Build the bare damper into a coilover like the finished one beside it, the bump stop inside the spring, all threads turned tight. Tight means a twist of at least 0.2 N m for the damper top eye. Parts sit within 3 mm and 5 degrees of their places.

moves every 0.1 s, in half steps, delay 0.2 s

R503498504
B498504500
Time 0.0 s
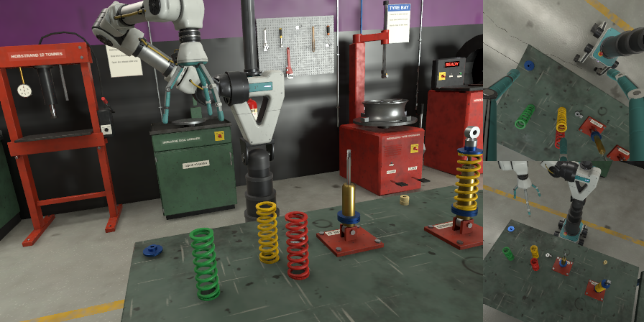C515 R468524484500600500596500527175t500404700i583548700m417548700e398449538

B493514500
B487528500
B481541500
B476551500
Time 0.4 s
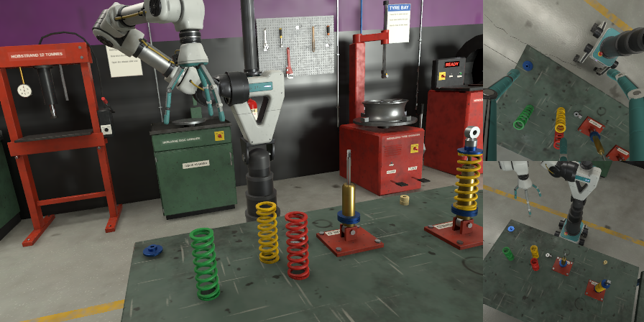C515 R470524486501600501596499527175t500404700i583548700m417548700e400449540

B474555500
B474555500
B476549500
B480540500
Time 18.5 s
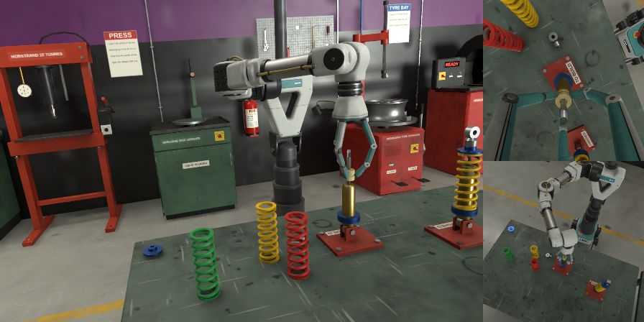C515 R568567453500600500570500571021t500483699i515509699m485508699e494498503

Rt500499500i501500500m499501500
Rt500498500i502501500m498501500
Rt500498500i502501500m498501500
Rt500494500i505503500m495503500
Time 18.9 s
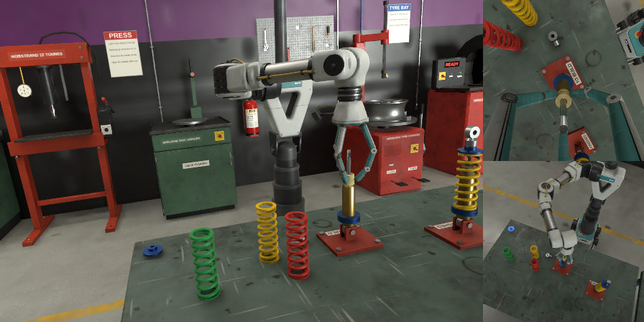C515 R568569453500600500570500571025t500481699i517510699m484509699e494500502

Rt500493500i506503500m494504500
hold
hold
hold
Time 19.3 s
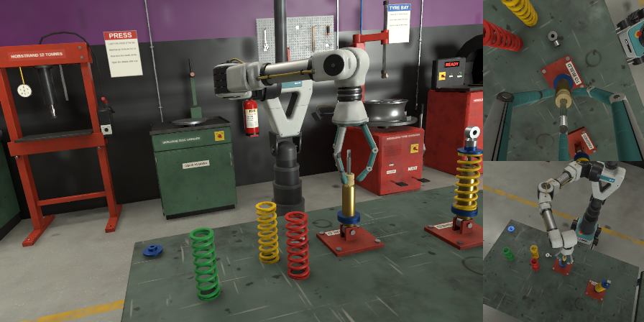C515 R568569453500600500570500571038t500474699i522513699m478513699e494500502

hold
R503466504t500494500i505504500m494503500
R500434502t500488500i510506500m489506500
R498398502t500485500i513508500m487507500
R490384502
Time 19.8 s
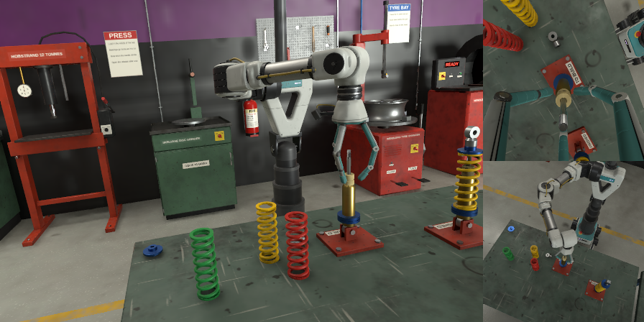C515 R568567453500600500570500571047t500470699i526515699m474515699e494499503

R467388497
R438406488
R407440482
R387472476
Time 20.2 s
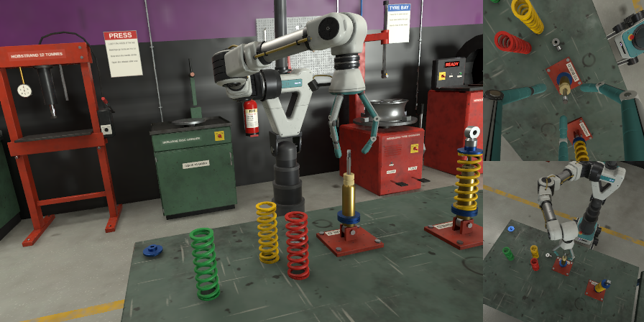C515 R566550452500600500570500571072t500457699i537521699m463521699e494491504

R378502474e418502517
R378522474
R381536475
R385546476
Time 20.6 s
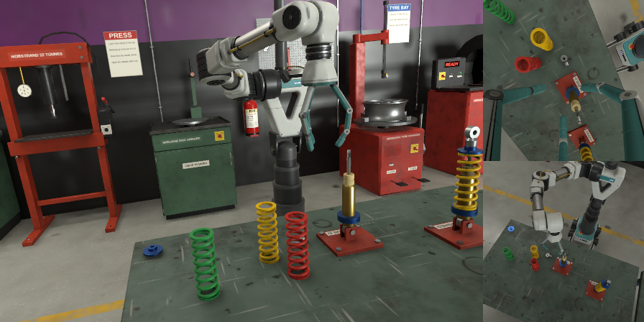C515 R545544448500600500570500571073t500457699i537522699m463521699e482488506

R389556478
R396564478
R404576481
R417586482
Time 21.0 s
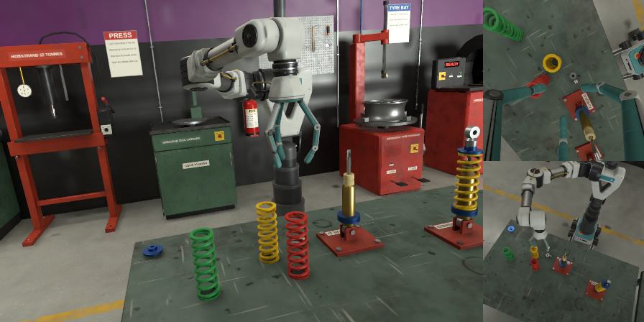C515 R525552443500600500570500571073t500457699i537522699m463521699e468492509

R445590489
R471584496
R492556502
hold
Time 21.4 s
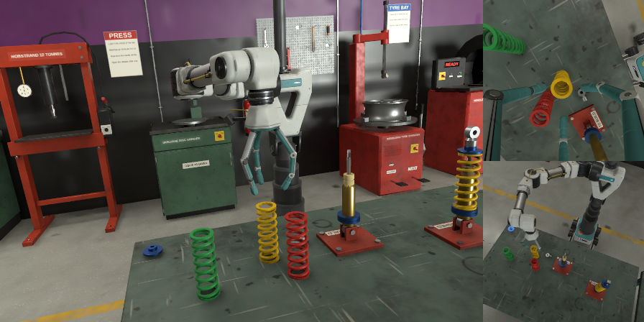C515 R511568440500600501570500571073t500457699i537522699m463521699e460499512

hold
hold
R500508502t500502500i498499500m502499500
R502518500m503499500
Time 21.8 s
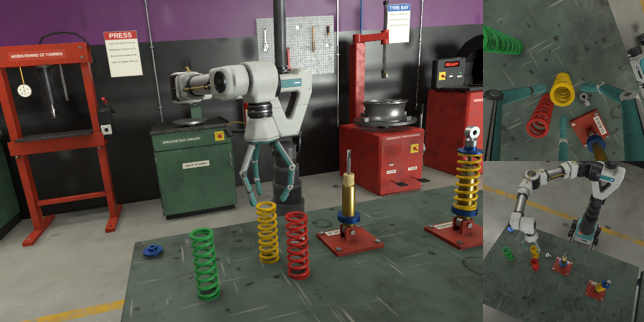C515 R511573440500600500570500571073t500457699i537522699m463521699e459502513

R502526500t500507499i491495499m509495499
R502524500t500503500i497498500m502499500
Rt500506499i493496499m506496499
R500506502t500499501i502501501m497501501
